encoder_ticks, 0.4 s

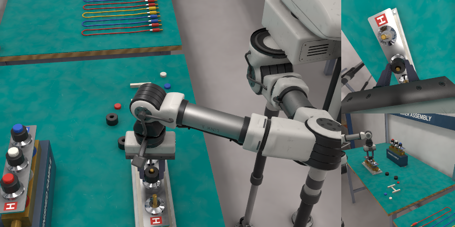R joints -87 103 77 116 72 96 74, 615 191 118, 0 0 -100, 97 -26 0, 35. Torso joints 576. Base. Camera 747 893 959, -18 -72 -67, -97 25 0
1056,3220,2924,3366,2872,3137,2889,35,576,0,0,2048

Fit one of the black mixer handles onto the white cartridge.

1056,3218,2925,3367,2874,3136,2889,46,576,0,0,2048
